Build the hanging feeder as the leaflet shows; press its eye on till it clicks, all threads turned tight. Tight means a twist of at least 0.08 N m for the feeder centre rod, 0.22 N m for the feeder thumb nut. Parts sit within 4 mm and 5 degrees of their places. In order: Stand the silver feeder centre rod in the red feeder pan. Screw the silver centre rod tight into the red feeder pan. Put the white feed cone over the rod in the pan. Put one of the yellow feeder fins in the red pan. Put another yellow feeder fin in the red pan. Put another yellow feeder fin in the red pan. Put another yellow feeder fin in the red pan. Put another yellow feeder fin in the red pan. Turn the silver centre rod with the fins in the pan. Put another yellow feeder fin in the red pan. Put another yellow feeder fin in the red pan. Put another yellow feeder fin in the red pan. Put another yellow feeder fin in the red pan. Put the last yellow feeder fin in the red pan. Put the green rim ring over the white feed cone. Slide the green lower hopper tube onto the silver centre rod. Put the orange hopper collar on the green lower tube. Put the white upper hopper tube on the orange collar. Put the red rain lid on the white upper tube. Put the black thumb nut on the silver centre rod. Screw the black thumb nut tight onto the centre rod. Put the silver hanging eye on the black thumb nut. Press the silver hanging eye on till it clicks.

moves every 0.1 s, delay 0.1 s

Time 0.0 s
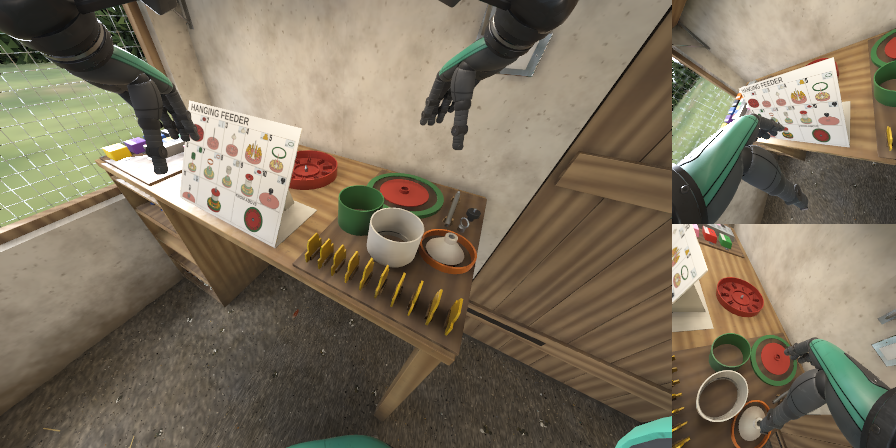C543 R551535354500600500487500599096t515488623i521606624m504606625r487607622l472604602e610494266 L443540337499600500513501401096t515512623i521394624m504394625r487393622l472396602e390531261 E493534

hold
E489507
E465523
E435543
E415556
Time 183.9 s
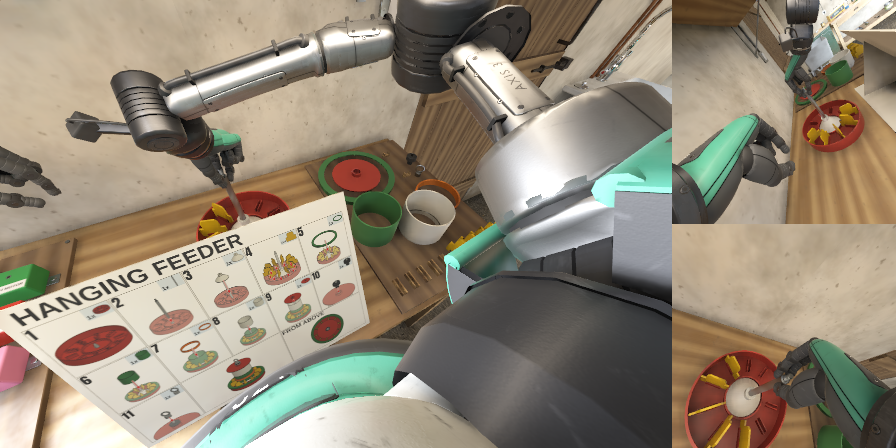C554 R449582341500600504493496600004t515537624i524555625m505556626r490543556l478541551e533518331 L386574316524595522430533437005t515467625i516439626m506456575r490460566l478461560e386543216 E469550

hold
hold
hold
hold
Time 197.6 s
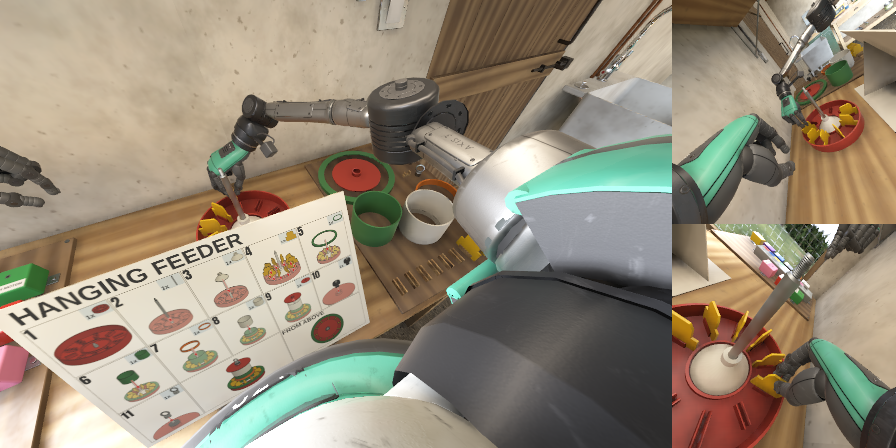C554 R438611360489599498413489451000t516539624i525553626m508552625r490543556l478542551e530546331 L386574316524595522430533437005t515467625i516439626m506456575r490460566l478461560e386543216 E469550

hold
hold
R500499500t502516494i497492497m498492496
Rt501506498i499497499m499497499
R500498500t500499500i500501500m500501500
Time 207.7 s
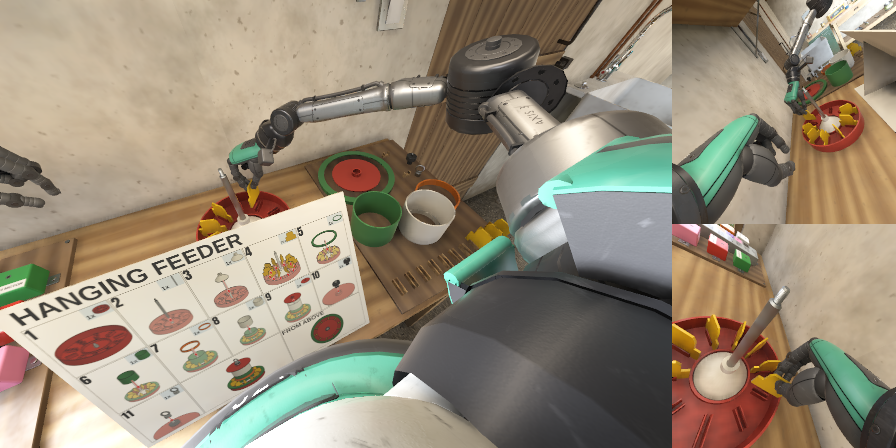C554 R451604362489599501401489511000t515540624i524554625m506554625r490542556l478542551e556534335 L386574316524595522430533437005t515467625i516439626m506456575r490460566l478461560e386543216 E469550

hold
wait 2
R500506501501501499500e497496500
R500512502502503499500
R500514502
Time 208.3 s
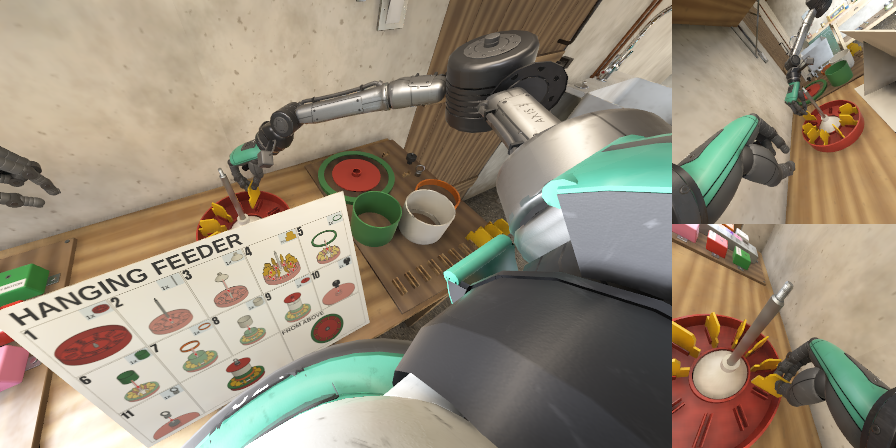C554 R452607362490599503401490513000t515540624i524554625m506554625r490542556l478542551e555533336 L386574316524595522430533437005t515467625i516439626m506456575r490460566l478461560e386543216 E469550

R500514501
R501514500
R501512499
R500507499
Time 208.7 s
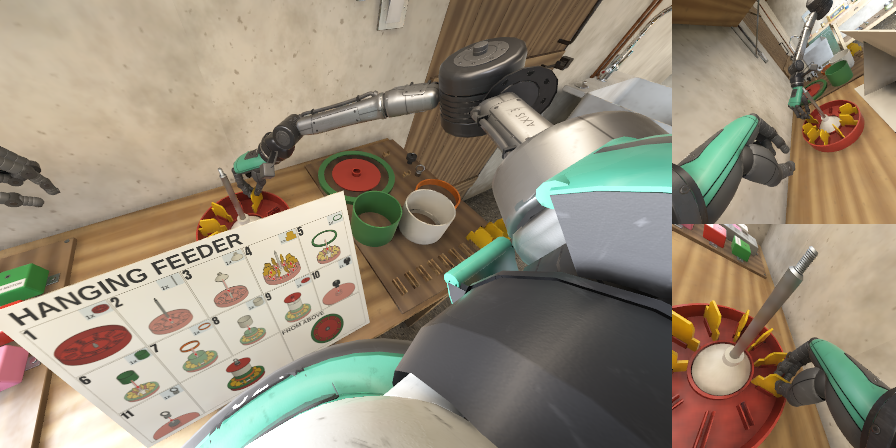C554 R452613362490599503401490514000t515540624i524554625m506554625r490542556l478542551e554536335 L386573315524595522430533437005t515467625i516439626m506456575r490460566l478461560e386543216 E469550

hold
hold
hold
Rt502510497i499494498m500495498
R500499500t501500500i500500501m500499500
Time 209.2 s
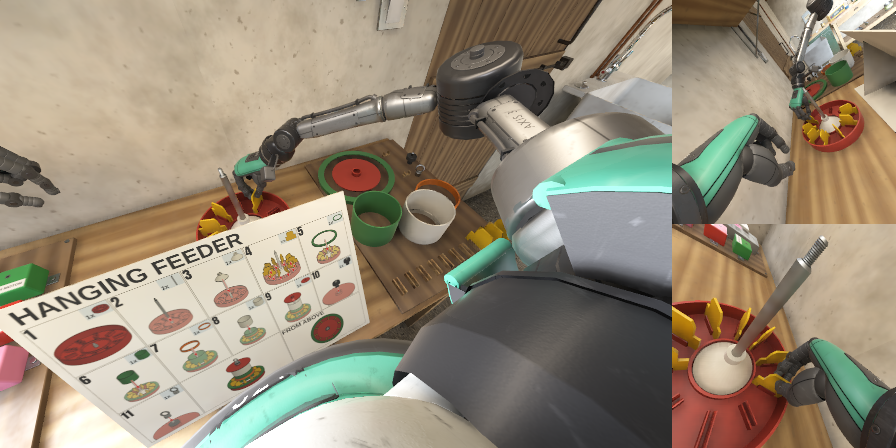C554 R452613362490599503401490514000t515540624i524554625m506554625r490542556l478542551e554536336 L386573315524595522430533437005t515467625i516439626m506456575r490460566l478461560e386543216 E469550

R500498500t500499500i500501500m500501500
Rt500499500i500502500m500502500
R500498500t500499499i500502499m500502499
R500496500t500498500i500503500m500503500
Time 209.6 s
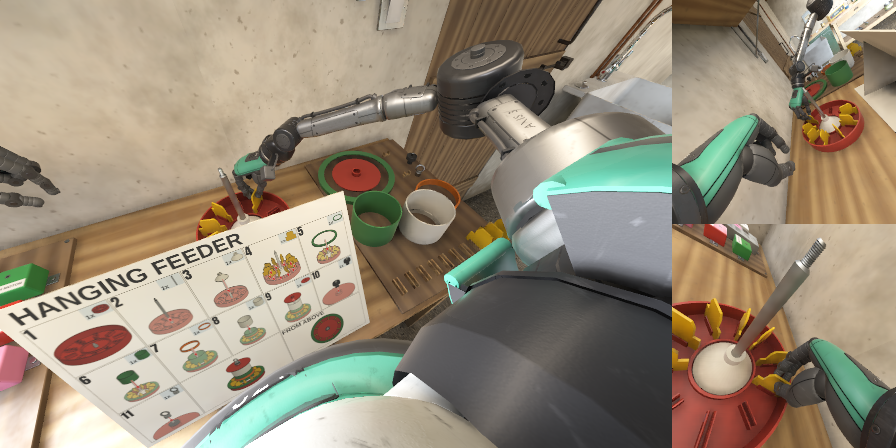C554 R452613362490599503401490514003t515538624i524556625m506556625r490542556l478542551e554536336 L386573315524595522430533437005t515467625i516439626m506456575r490460566l478461560e386543216 E469550

R501486499500499500500t500494500i500506500m500505500r500499502l500499501
R506477498500498500500m500505500r500498506l501497503
R523477495500495500500l501498505e528489497
R542483492500493500500m500502500l500499503e542493494
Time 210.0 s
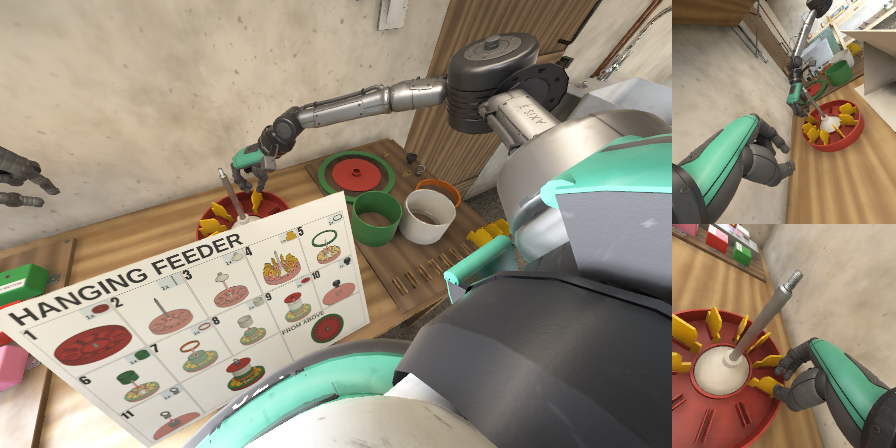C554 R456605361490599503401490510014t515532624i524562625m506562625r490540561l479539554e560532335 L386574315524594522430533437005t515467625i516439626m506456575r490460566l478461560e386543216 E469550

R551488489500492500500r500500502l500500502
R554491488500492500500r500500502l500500502
R554492489499493500500r500500502
R554493489499493499500r500500502l500500502
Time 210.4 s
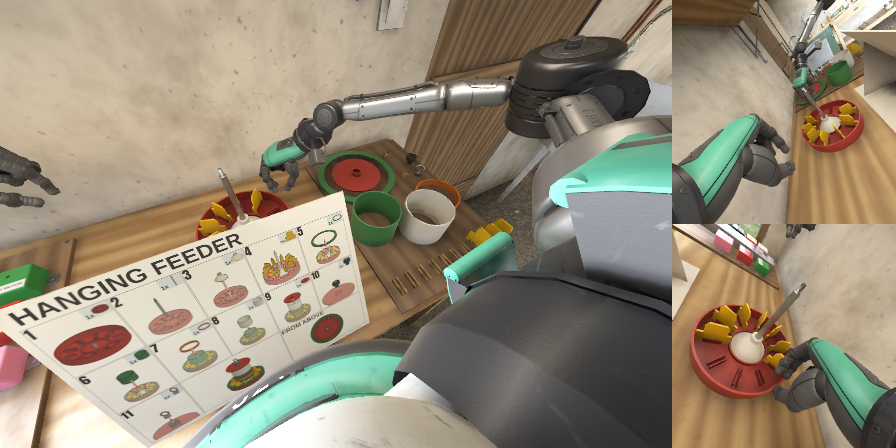C554 R478601356489599502401489499015t515532624i524562626m506562625r490540564l478539557e582533329 L386573315524595522430533437005t515467625i516439626m506456575r490460566l478461560e386543216 E469550

R554494488499493499500r500500502
R555495488499493500500l500500502
R555495489499492500500
R555494490499491499500l501500501
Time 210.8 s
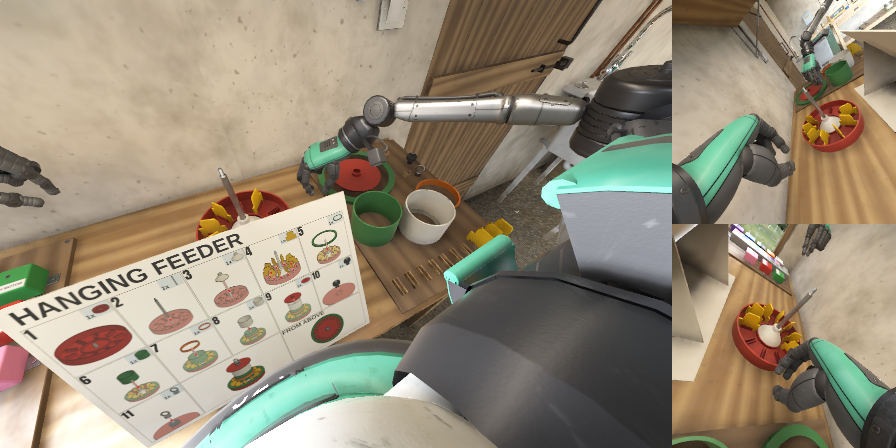C554 R502598352488599501401489488015t515532624i524562626m506562625r490540566l478539559e601535316 L386574315524594522430533437005t515467625i516439626m506456575r490460566l478461560e386543216 E469550

R555495490499492499500
R555496490499492499500
R555498489499492499500
R555498489499493499500e520504466
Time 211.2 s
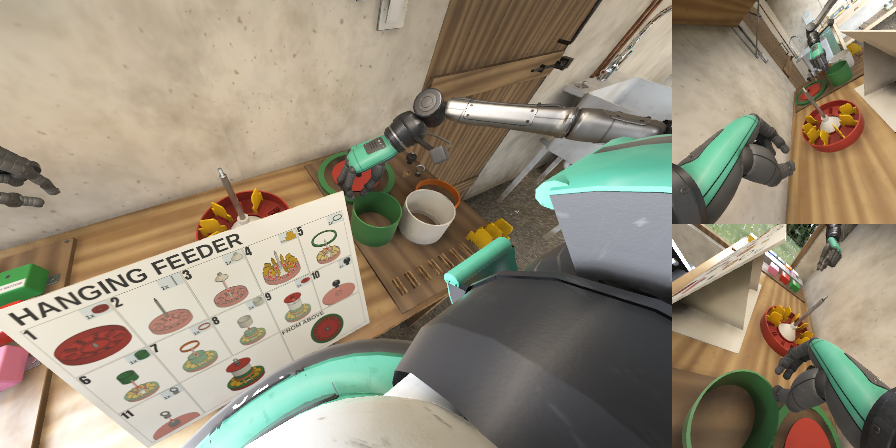C554 R525597347489599499403489477015t515532624i524562626m506562625r490540566l479539560e614535302 L386574315524594522430533437005t515467625i516439626m506456575r490460566l478461560e386543216 E469550

R555498489499494499500e518506466 Le500502500
R555499490499494499500e514506467
R555499490499494500500
R556501488499495500500
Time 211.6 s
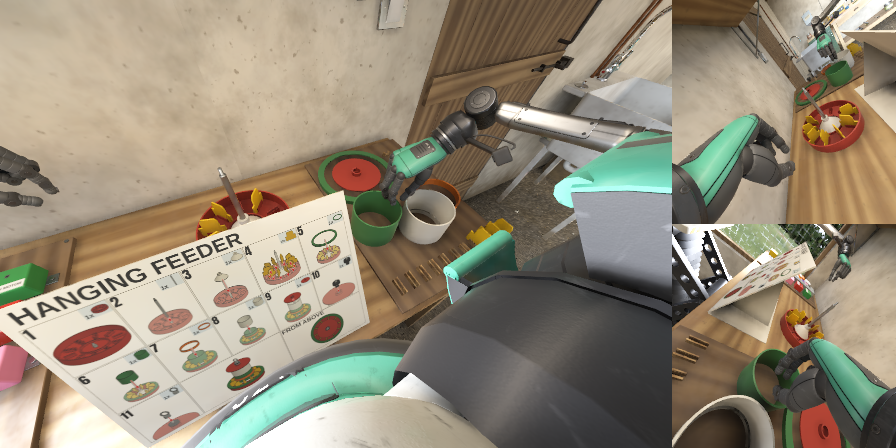C554 R549596342488599498406488468015t515532624i524562626m506562625r490540566l479539560e621537286 L386573315524595522430533437005t515467625i516439626m506456575r490460566l478461560e386543216 E469550

R556501488499495499500
R555502489499495499500
R554503489499495499500
R555504488499495499500e503503482
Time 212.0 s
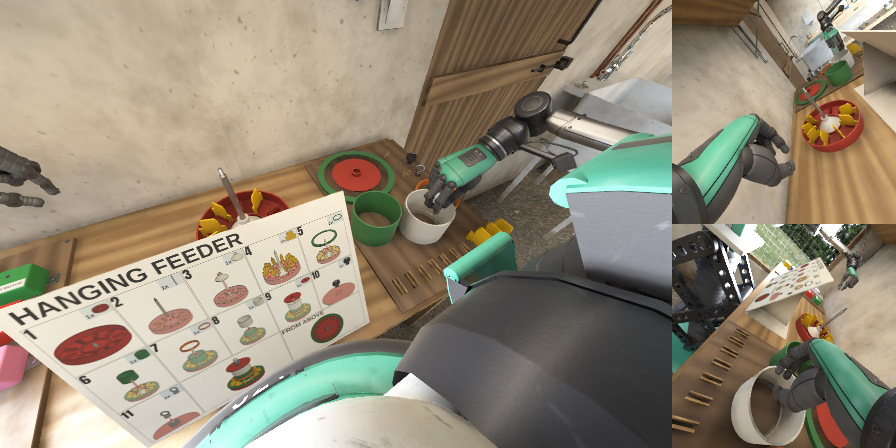C554 R572597337488599497408488462015t515532624i524562626m506562625r490540566l479539560e624538275 L386573315524595522430533437005t515467625i516439626m506456575r490460566l478461560e386543216 E469550

R555507488499495499500e502503484
R553510489499495499500e501502491
R546514490499495499500
R537516492499496499500
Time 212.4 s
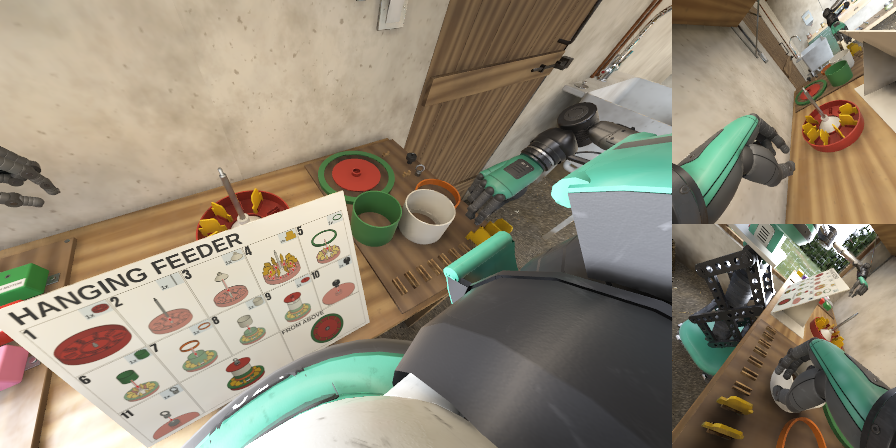C554 R594601333488599496411488455015t515532624i524562626m506562625r490540566l479539560e624539270 L386573315524595522430533437005t515467625i516439626m506456575r490460566l478461560e386543216 E469550

R523516495499497499500
R511513498500497499500
R504508499
hold
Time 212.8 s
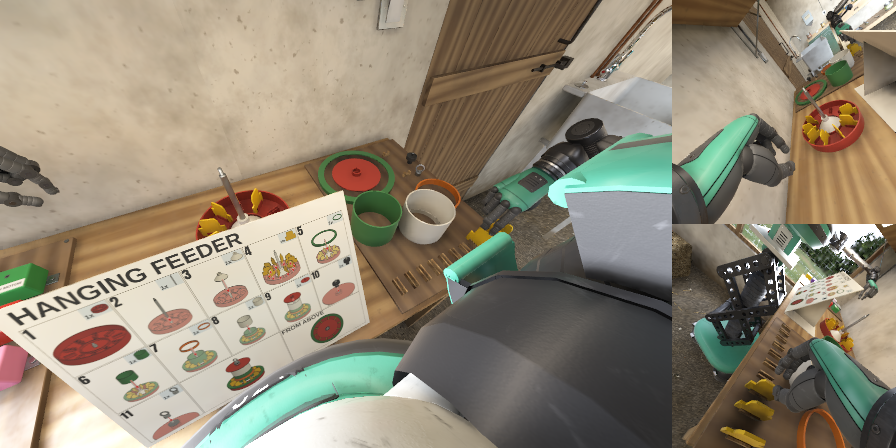C554 R601606331489599495413488452015t515532624i524562626m506562625r490540566l479539560e624539270 L386573315524595522430533437005t515467625i516439626m506456575r490460566l478461560e386543216 E469550

hold
hold
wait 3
R500506500499500500500
R500512500
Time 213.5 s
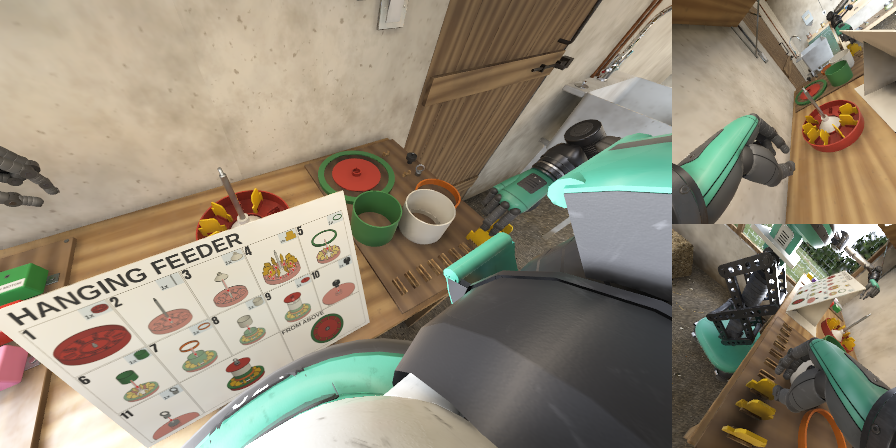C554 R601607331489599495413488452015t515532624i524562626m506562625r490540566l479539560e624539271 L386573315524595522430533437005t515467625i516439626m506456575r490460566l478461560e386543216 E469550

R500513500
R500511500
R500507500
hold
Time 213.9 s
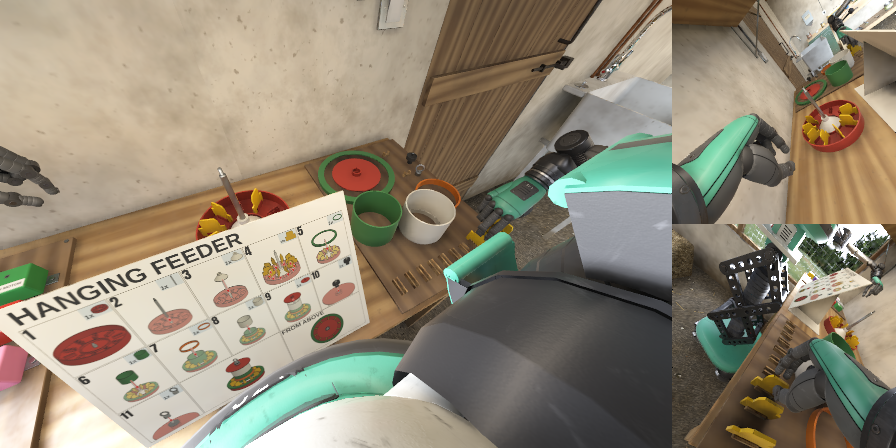C554 R601612331489599494413488452015t515532624i524562626m506562625r490540566l479539560e624539273 L386573315524595522430533437005t515467625i516439626m506456575r490460566l478461560e386543216 E469550

hold
hold
R500500500t500504500i500494500m500496500
R500501500
Ri500494499m500496500
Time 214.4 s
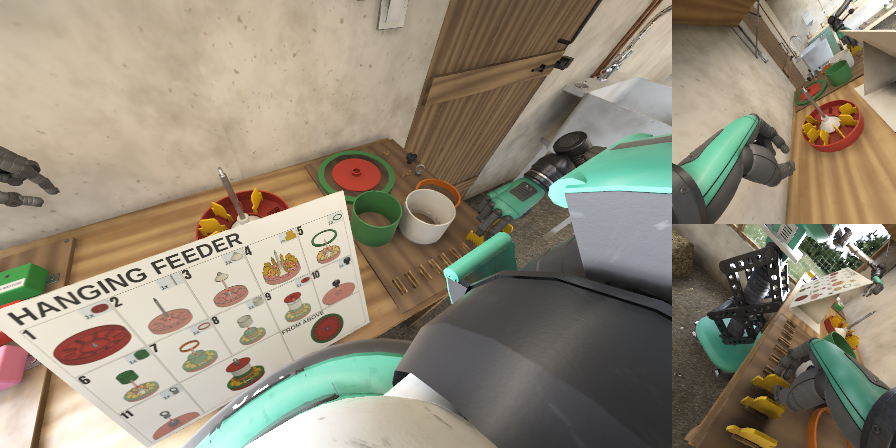C554 R601613331489599494413488452009t515534624i524558626m506560625r490540566l479539560e624539273 L386573315524595522430533437005t515467625i516439626m506456575r490460566l478461560e386543216 E469550

R500501500t500503500i499494499m500496500
R500501500t500503500i500495500m500496500
R500501500t500503500m500496500
R500501500t500499500i500501500m500495500
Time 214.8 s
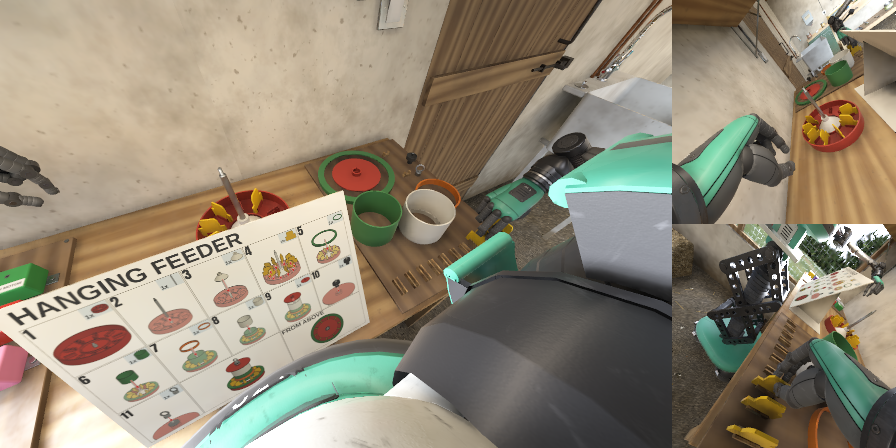C554 R601613331489599494413488452002t515537624i525553626m506555625r490540566l479539560e624539273 L386573315524595522430533437005t515467625i516439626m506456575r490460566l478461560e386543216 E469550

R500500500
R499489500t501508498i498495499m500498499l500500499
R498474501500501500500t502517494i498491497m500496497r500500497l500500497
R492461502500502500500t502523491i497488495m499493495
